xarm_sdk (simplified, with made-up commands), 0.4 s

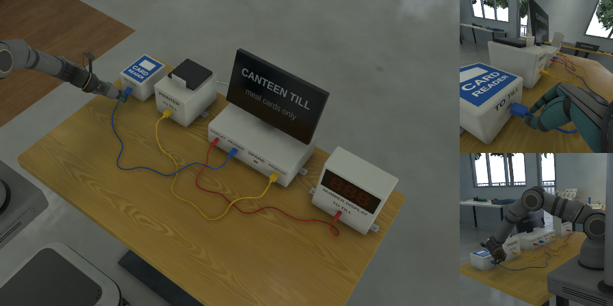R 613 49 791, 57 0 -82, 0 -100 0, 2, tips 13 28 104, 14 49 106, 5 36 62. Base. Camera -92 -829 1913, 51 32 -80, 57 -82 4
arm.set_servo_cartesian([613.2, 49.1, 791.1, 179.9, -34.8, 0.0])
arm.set_gripper_position(19)
arm.move_thumb(13.0, 28.3, 104.4)
arm.move_index(13.6, 49.1, 105.7)
arm.move_middle(5.0, 36.4, 62.4)
base.move(0.0, 0.0, 0.0)

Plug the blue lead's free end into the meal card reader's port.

arm.set_servo_cartesian([614.1, 51.8, 791.8, 180.0, -34.8, 0.1])
arm.set_gripper_position(0)
arm.move_thumb(13.0, 33.3, 104.4)
arm.move_index(14.8, 41.5, 104.8)
arm.move_middle(4.9, 36.4, 62.5)
